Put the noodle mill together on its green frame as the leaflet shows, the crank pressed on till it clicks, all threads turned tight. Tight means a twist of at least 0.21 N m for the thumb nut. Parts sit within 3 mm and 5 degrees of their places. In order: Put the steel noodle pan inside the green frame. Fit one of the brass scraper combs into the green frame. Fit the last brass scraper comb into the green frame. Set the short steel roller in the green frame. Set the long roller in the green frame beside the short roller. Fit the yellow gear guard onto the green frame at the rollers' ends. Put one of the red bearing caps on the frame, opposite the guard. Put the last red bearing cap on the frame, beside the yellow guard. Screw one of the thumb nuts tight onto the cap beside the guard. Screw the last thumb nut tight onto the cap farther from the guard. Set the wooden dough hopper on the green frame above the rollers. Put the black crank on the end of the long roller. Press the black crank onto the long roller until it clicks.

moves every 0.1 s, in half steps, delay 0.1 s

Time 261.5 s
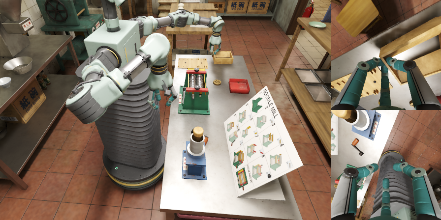C543 R488633406500600500402500519040t500472646i524514647m476514646e436596363 L585699626500600500600500497000t500509646i504494644m495494645e517626613

L465428455500512498500
L447414431498522498500
L434410413500534500500e443446553
L427412402500544500500
L426414396500554500500
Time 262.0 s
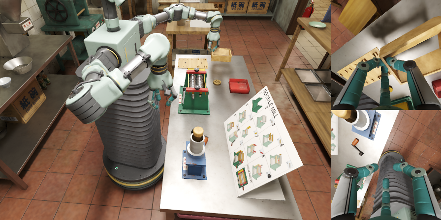C543 R488633406500600500402500519040t500472646i524514647m476514646e436596363 L577686616500600500599500485000t500509646i504494644m495494645e508619623

L424418394498560500500
L424418394498564500500
L422420394498566502500
L422420394500566500500
L421422392500566502500
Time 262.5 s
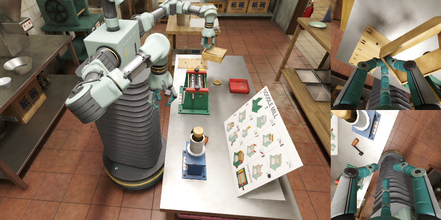C543 R488633406500600500402500519040t500472646i524514647m476514646e436596363 L563671595501600500585500447000t500509646i504494644m495494645e501612629

L423422392500564500500
L423424392500564500500
L424424394498564500500
L426428398498564502500e522452472
L432434407498558502500e526454468
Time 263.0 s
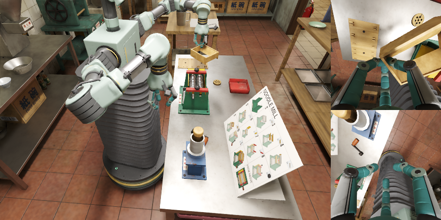C543 R488633406500600500402500519040t500472646i524514647m476514646e436596363 L549657575501600500555500416000t500509646i504494644m495494645e501606628

L440444420500550502500
L452454436500536500500
L465466453500524500500
L478478473498514500500
hold
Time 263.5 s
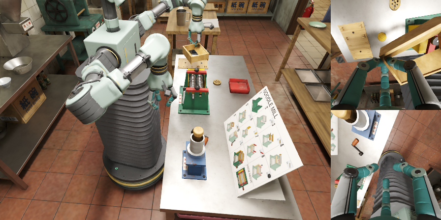C543 R488633406500600500402500519040t500472646i524514647m476514646e436596363 L539647560501600501529500404000t500509646i504494644m495494645e505598622

hold
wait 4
L498498502
hold
hold
hold
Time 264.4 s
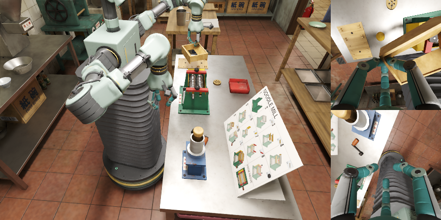C543 R488633406500600500402500519040t500472646i524514647m476514646e436596363 L538646560500600500527500404000t500509646i504494644m495494645e506598622

L498498500
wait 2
B500500496
B500500484
B500501466
B499501449
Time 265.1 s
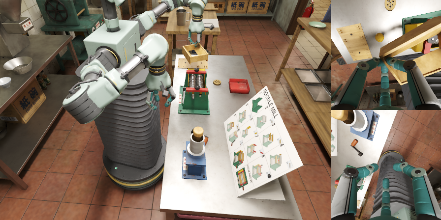C543 R486633404500600500402500522040t500472646i524514647m476514646e434596363 L540647557500600500525500403000t500509646i504494644m495494645e507598620

B499502437
B499502430
B500502429
B499501434
B499501445
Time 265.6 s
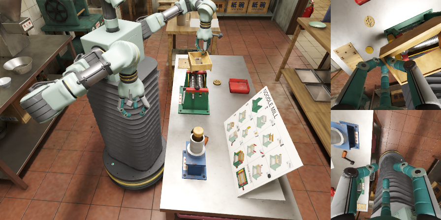C543 R464633394500600500409500541040t500472646i524514647m476514646e404596365 L547647533500600500505500400000t500509646i504494644m495494645e530598601

B499501459
B500501478
hold
hold
hold
